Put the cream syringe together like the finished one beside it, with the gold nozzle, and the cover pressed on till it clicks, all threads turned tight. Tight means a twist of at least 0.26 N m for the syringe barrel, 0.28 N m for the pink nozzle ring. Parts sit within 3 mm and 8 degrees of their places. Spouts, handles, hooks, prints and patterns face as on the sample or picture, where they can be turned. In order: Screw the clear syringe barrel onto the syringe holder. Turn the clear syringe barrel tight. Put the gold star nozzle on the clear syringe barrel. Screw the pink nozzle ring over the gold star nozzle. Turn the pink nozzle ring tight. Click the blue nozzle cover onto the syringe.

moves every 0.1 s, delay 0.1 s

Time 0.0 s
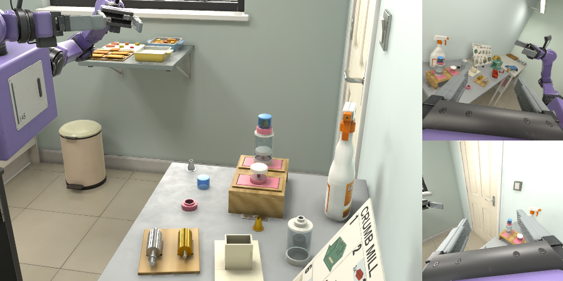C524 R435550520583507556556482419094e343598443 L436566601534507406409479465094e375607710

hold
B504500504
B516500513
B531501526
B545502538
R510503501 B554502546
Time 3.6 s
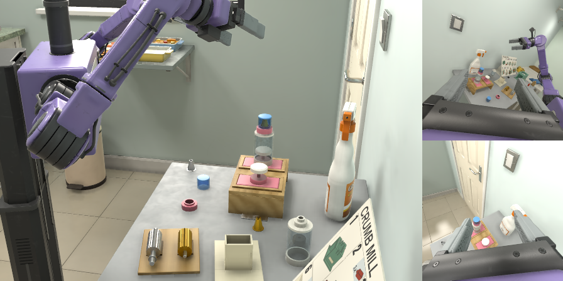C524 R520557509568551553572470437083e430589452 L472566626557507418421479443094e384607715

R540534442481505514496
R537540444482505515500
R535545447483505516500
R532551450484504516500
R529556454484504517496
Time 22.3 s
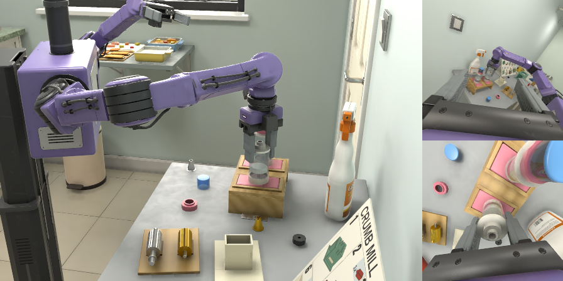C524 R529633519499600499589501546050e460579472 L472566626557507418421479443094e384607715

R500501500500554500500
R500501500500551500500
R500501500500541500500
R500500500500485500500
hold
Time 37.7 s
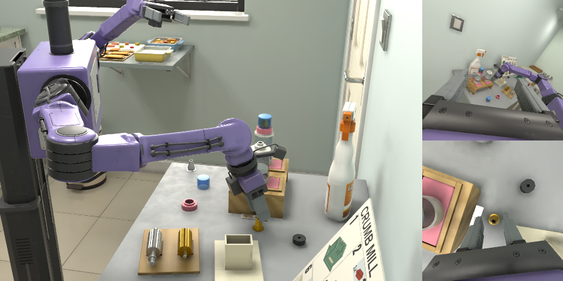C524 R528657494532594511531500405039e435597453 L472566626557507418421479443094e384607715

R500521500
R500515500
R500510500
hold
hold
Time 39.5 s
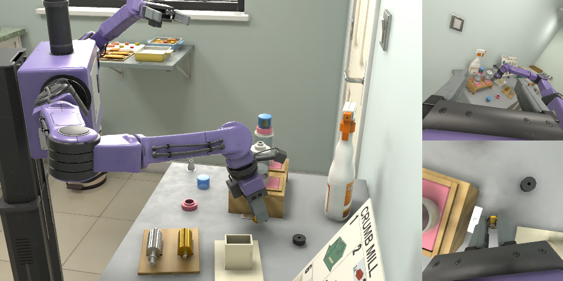C524 R528657494532594509528500404021e436597453 L472566626557507418421479443094e384607715

R500433509500510501500
R501429513500511500500
R501431520500511500500
R502434527499511500500
R503443536499511500500e524474516
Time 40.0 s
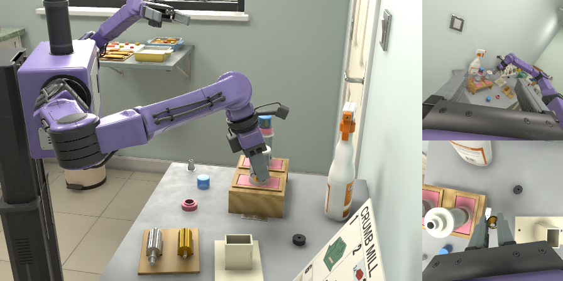C524 R529631499532595505514501401020e438592454 L472566626557507418421479443094e384607715

R504453543500510500500
R504466546500509500500
R503477543500508499500
R502487535500506499500
R501494525
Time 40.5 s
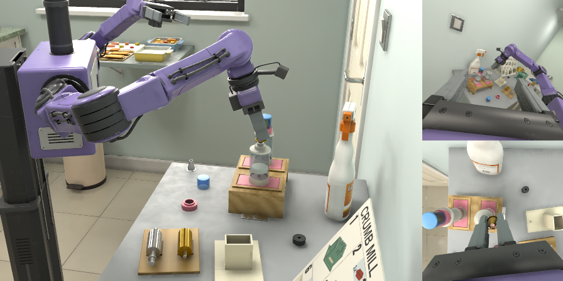C524 R530615515533594500501500400020e448581462 L472566626557507418421479443094e384607715

R501499514
hold
hold
R500500501
hold
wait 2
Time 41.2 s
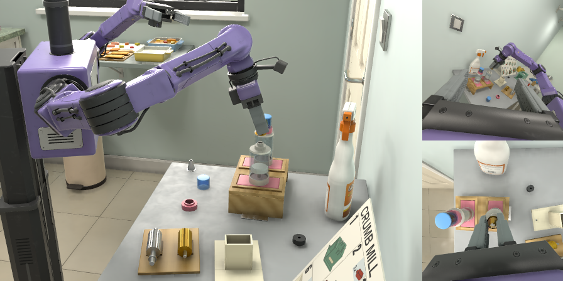C524 R530614520533594500499500400020e451579465 L472566626557507418421479443094e384607715

R500503499
R500507499
R500513499
R501517499
R501517499
R500515499
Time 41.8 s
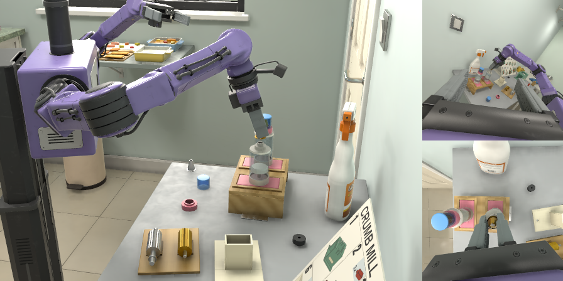C524 R530617520533594500499500400020e451580464 L472566626557507418421479443094e384607715

R500510500501501500500
R500507500501501500521
hold
R500502500500500500500
hold
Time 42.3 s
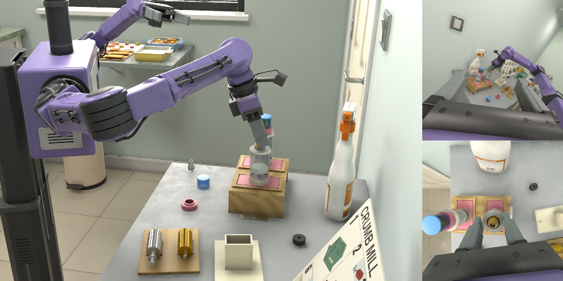C524 R531622519533594500499501400041e451582463 L472566626557507418421479443094e384607715

hold
hold
R495499500499497500500
R489499499497492501505
R479499499495485503500
R469500498492477505507
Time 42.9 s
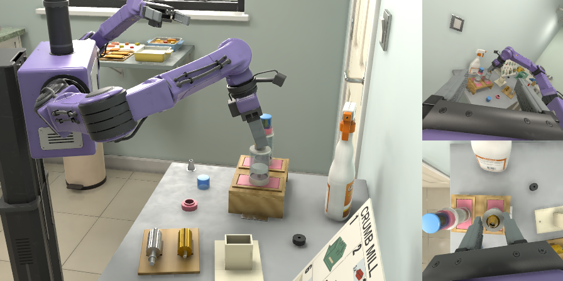C524 R530622519533594500501499400044e450582463 L472566626557507418421479443094e384607715

R457502498490468506500
R447506498488460508505
R441512497487454509500
R440518497488451510506
R442527497489449510500
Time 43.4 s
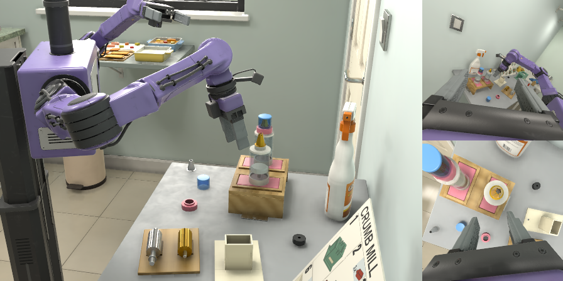C524 R513623519526597500543488411056e443584458 L472566626557507418421479443094e384607715

R446535498490448510503
R453544498491447510500
R460550499492447510500
R469554499494448510500
R476556500495450510500
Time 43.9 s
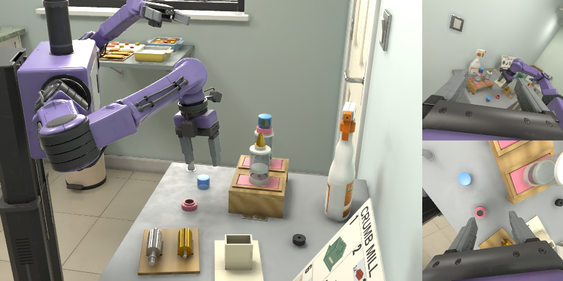C524 R493637518513599500592488463065e434593452 L472566626557507418421479443094e384607715

R483552500497455509500
R488545500498462508500
R493534500499471506500
R496524500500480504500
hold
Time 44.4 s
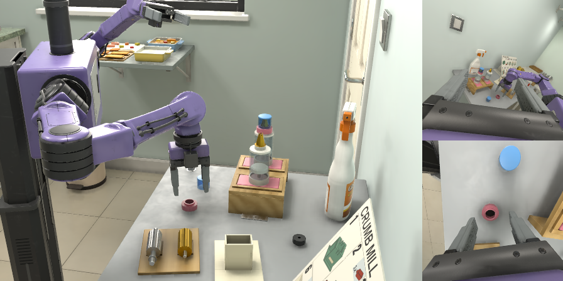C524 R486656518502600500598499521065e433596452 L472566626557507418421479443094e384607715

R499506500
R499502500500498500500
hold
hold
hold
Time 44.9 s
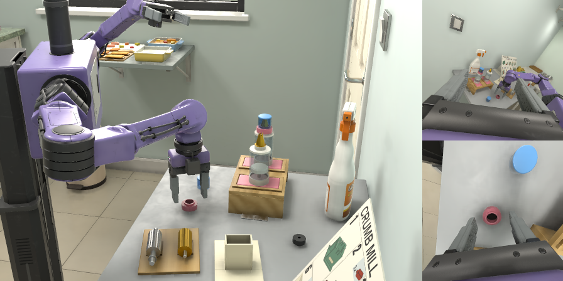C524 R485660518500600500595500531065e434597452 L472566626557507418421479443094e384607715

R500503500500499500493
R500507499500498500500
R499512499500497500500
R499516499500496500500
R499514500
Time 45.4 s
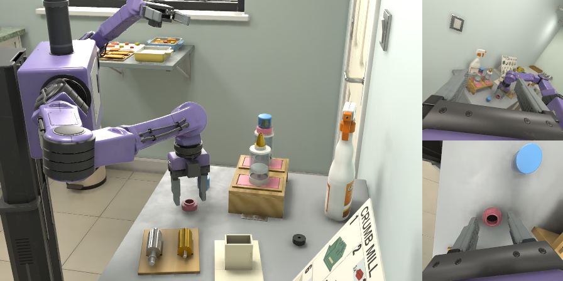C524 R485662517500600500594500533058e434597452 L472566626557507418421479443094e384607715

R500511500
hold
hold
R500501500
R500500500500500500477
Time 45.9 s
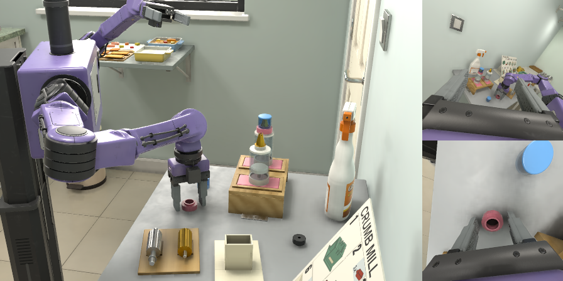C524 R485666517500600500594500535058e434597452 L472566626557507418421479443094e384607715

hold
R500500500
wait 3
R500495500500499500500
R500489500500498500500
R501479500500496500500
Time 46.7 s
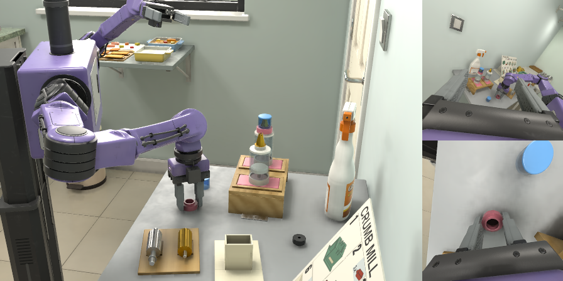C524 R485665517500600500594500535040e434597452 L472566626557507418421479443094e384607715

R502469500500494500500
R504456500500491500500
R506445500500489500500
R510438501500487500500
R513435501500487500500
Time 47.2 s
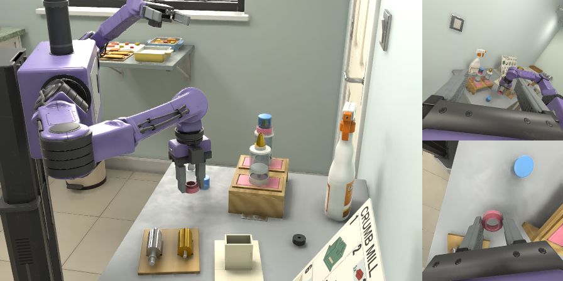C524 R487650517500600500589500545040e433596452 L472566626557507418421479443094e384607715

R518435501500486500500e515477509
R524437501500486500500
R531441502500486501500
R539446502499486500500
R547453503499486500500
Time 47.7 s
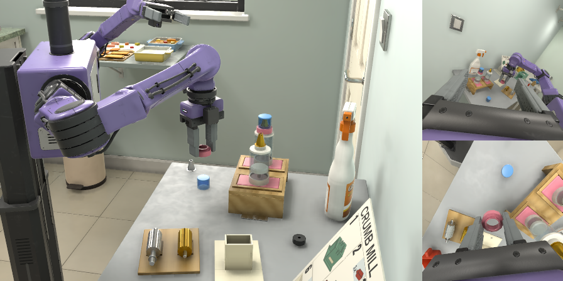C524 R495625518500600500579500561040e439586455 L472566626557507418421479443094e384607715

R553461503500486500500
R558471503500486500500
R559480503500486499500
R555489502500488499500
R549495502500490499500
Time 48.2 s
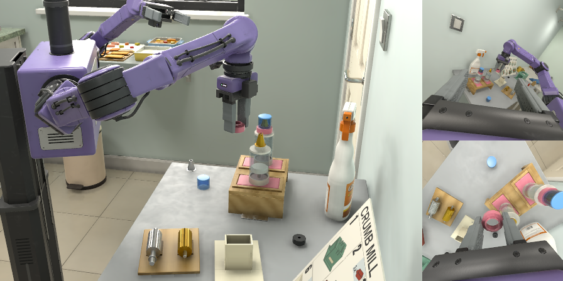C524 R516612519499600500566501575040e450573467 L472566626558507418421479442094e384607715

R537499501500493499500
R526501501500495499500
R515501500
hold
hold
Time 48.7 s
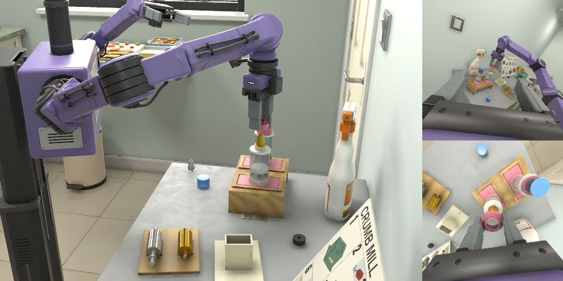C524 R529611519500600500560500580040e458569476 L472566626557507418421479443094e384607715

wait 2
R500502500500497500500
R500503500500494500500
R500506500500490500500
R500508500499486500500
R499511500499484500500
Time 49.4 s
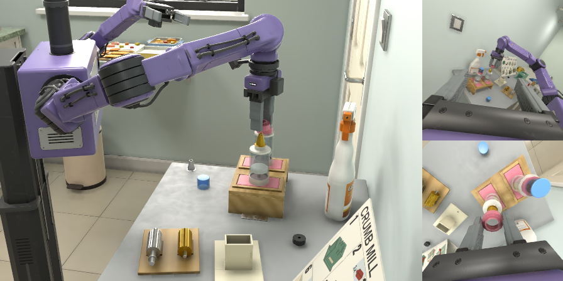C524 R529612519500600500555500583040e459569476 L472566626557507418421479443094e384607715

R499513500499483500500
R500516500500487500500
R500519500500491500500
R500520500
R500520500
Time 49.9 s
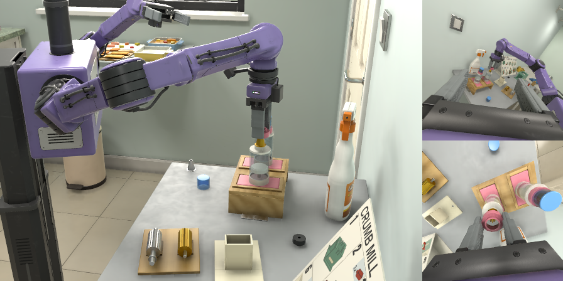C524 R529617519500600499538501592040e459571475 L472566626557507418421479443094e384607715

R500516500
R500513500
R500509500
hold
R500503500
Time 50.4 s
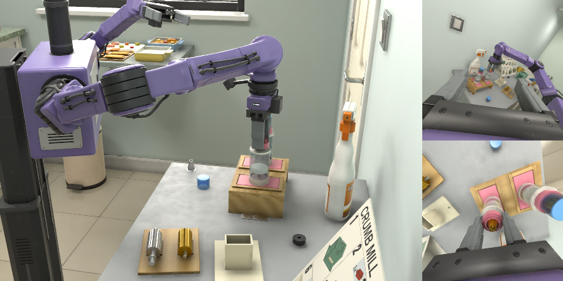C524 R529624519500600499537501593040e459574474 L472566626557507418421479443094e384607715

hold
hold
R500502500500511500500
R500502500500525500500
R500502500500544500500
R500502500500559500500e502507498
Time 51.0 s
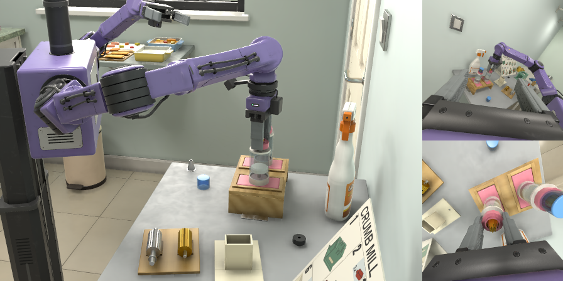C524 R529624519500600500545500589040e459574474 L472566626557507418421479443094e384607715

R500502500500569500500
R500502500500574500500
R500502500501575500500
R500502500501576500500
R500502500501576500500
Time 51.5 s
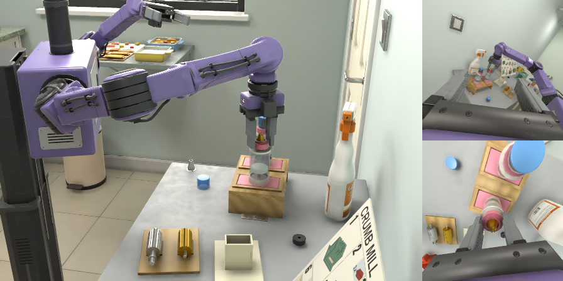C524 R529624519500600500597500523040e460576473 L472566626557507418421479443094e384607715

R500502500500576500500
R500502500500576500500
R500501500500577500500
R500501500501577500500e502509498
R500501500501577500500
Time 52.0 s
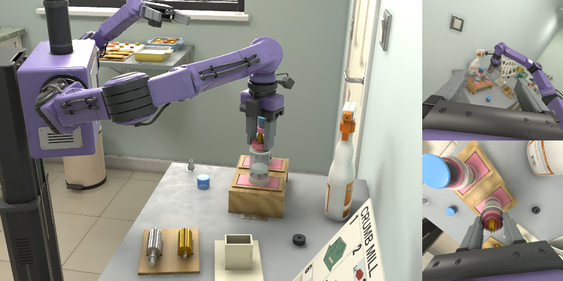C524 R529624519500600500570500429040e460578473 L472566626557507418421479443094e384607715

R500501499501576500500
R501501500500576500500
R501501500500576500500
R501501500500576499500
R500501500500576499500
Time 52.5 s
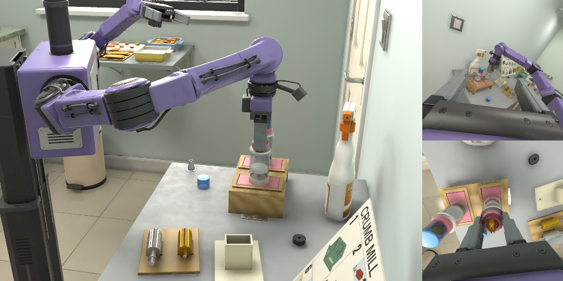C524 R529624520499600500474500403040e461580472 L472566626557507418421479443094e384607715

R500501499500576499500
R501501499500576499500e502511498
R501501499500575499500
R501502499500575499500
R501502499500575499500
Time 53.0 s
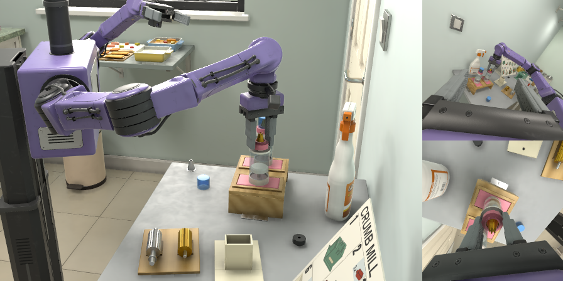C524 R529624520500600500404500472040e461584472 L472566626557507418421479443094e384607715

R501501499500576499500
R501501499500576499500
R501501499500576499500
R501501499500574499500
R500501499499564500500
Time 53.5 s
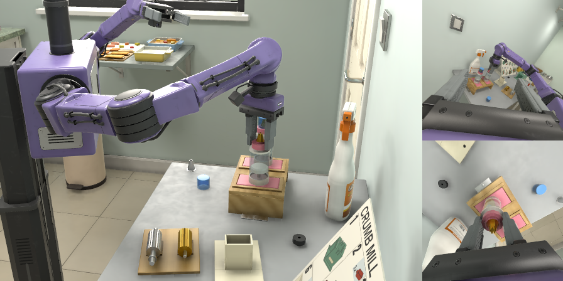C524 R529624520500600500427500568040e462586472 L472566626557507418421479443094e384607715

R500501499499551500500
R500501499499533500500
hold
hold
hold
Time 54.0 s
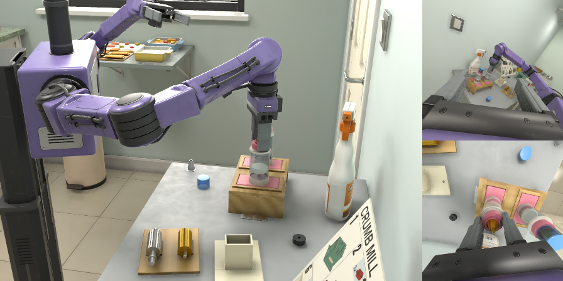C524 R529624520500600500483500599040e463588472 L472566626557507418421479443094e384607715

hold
hold
R500501500499500500512
hold
hold
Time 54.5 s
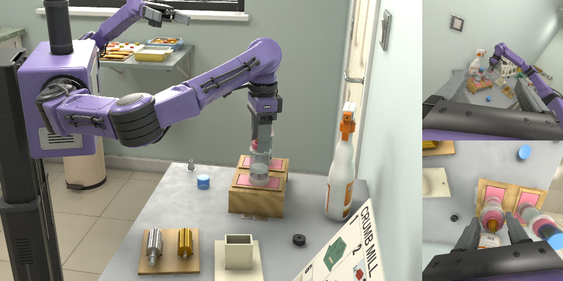C524 R529625519500600500485500599052e463588472 L472566626557507418421479443094e384607715

R500500500
R500500500500494500500
R500500500500483500500
R500500500500466500500
R500499500500449500500
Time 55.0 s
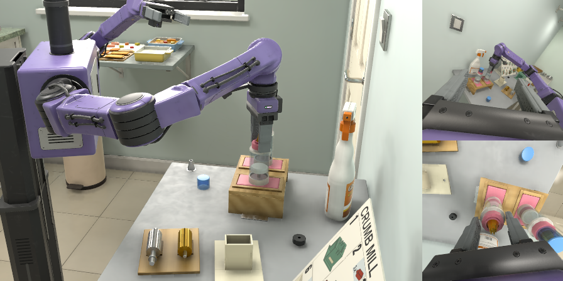C524 R529625519500600499476500597052e463588472 L472566626557507418421479443094e384607715

R500499500500436500500
R500499500500429500500
R500500500500426500500
R500500500500425500500
R500500500500425500500e499496500
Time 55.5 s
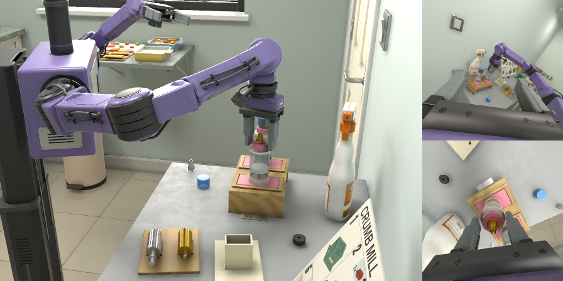C524 R529625519500600500410500543052e462585472 L472566626557507418421479443094e384607715

R500499500500424500500
R500500500500424500500
R500500500500424500500
R500500500499425500500
R500500500499425500500
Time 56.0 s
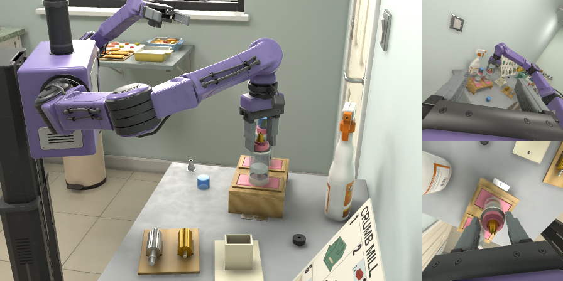C524 R529625519500600501417500445052e461583472 L472566626557507418421479443094e384607715

R500500500499425500500
R500499500500424500500
R500499500500424500500
R499500500500425500500
R500500500500425500500e499496501
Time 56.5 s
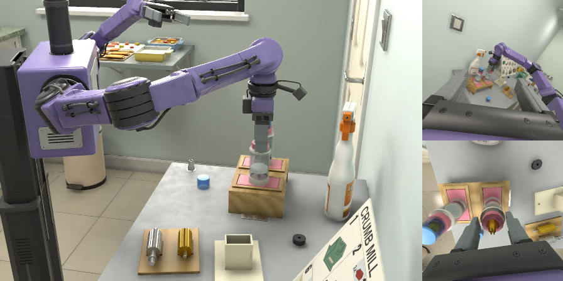C524 R529625520500600500504500400052e461580472 L472566626557507418421479443094e384607715

R500500500500425500500
R500500499500424500500
R500500499500424500500
R500500500500424500500
R500500500499425500500
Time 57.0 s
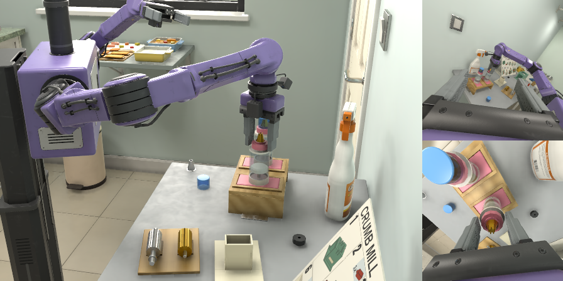C524 R529625519500600500588500452052e460578473 L472566626557507418421479443094e384607715

R500499500499425500500
R500500500499425500500
R500500500500424501500e500497501
R499500500500424501500
R500500500500431501500
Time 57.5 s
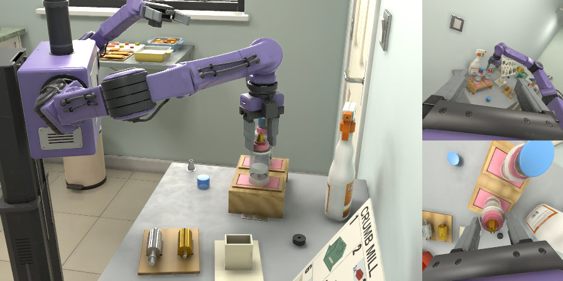C524 R529625519500600500587500550052e459575473 L472566626557507418421479443094e384607715

R500500500500442500500
R500500500500458500500
R500499500500475500500
hold
hold
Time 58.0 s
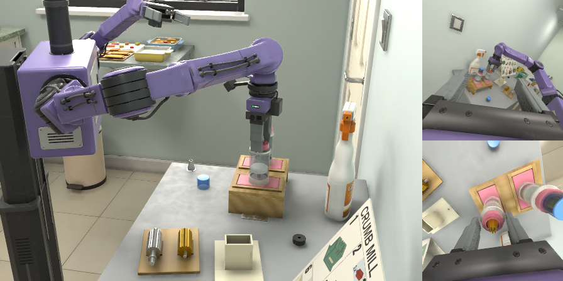C524 R529625519500600500538500593052e459574473 L472566626557507418421479443094e384607715

hold
hold
R500500500500500500484
hold
hold
hold
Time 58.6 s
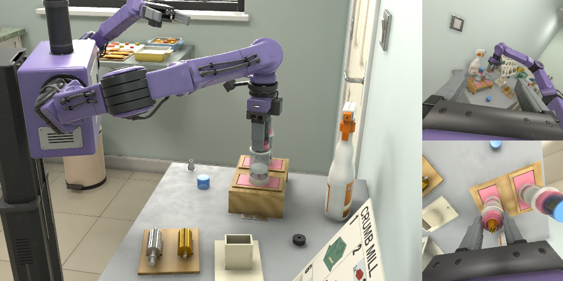C524 R529624519500600500536500593040e459574474 L472566626557507418421479443094e384607715

hold
R500500500500501500494
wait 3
R500501500500511500500
R500501500500524500500
R500501500500542500500
R500501500500557499500
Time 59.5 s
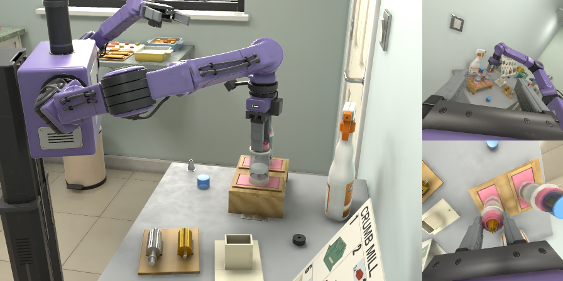C524 R529625519500600500545500589040e459574474 L472566626557507418421479443094e384607715

R500501500500567499500
R500501500500572499500
R500501500500573499500e501509497
R500501500500574499500
R500500500500495500500
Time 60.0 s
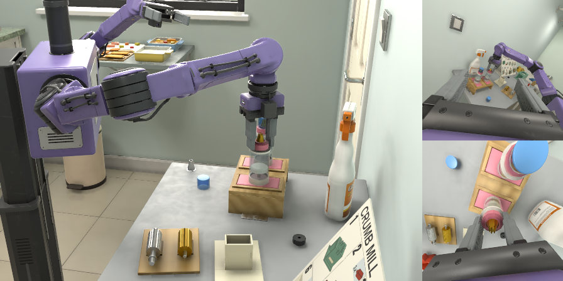C524 R529625519499600499597501524040e460576473 L472566626557507418421479443094e384607715

hold
hold
hold
hold
R500500500500510500500
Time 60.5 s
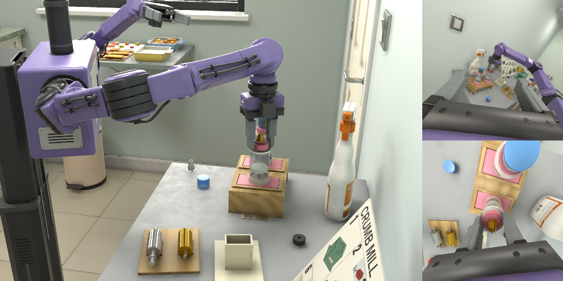C524 R529625520499600500596501527040e460576473 L472566626557507418421479443094e384607715

R500501500500524500500
R500501500500543500500
R500501500500557500500
R501501500500567500500
R501501500500569500500
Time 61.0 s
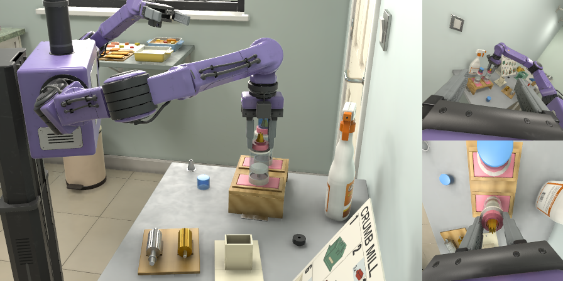C524 R529625519499600500600501492040e460577473 L472566626557507418421479443094e384607715

R501501500500558500500
R500500500500482500500
hold
hold
hold
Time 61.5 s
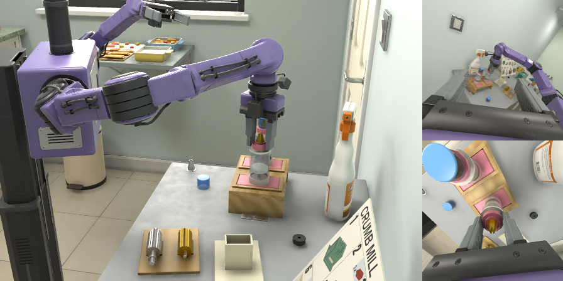C524 R529625519499600500589501455040e460577473 L472566626557507418421479443094e384607715

hold
R500501500500505500500
R500501500500513500500
R500501500500519500500
R500501500500520500500
